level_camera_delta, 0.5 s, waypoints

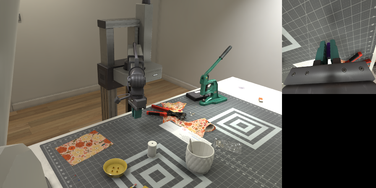R -7 561 983, 0 100 0, -47 0 88, 10. Base. Camera 663, 1 41 91, 100 -3 0

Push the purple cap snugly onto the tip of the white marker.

R500411500500500500490 B500500500
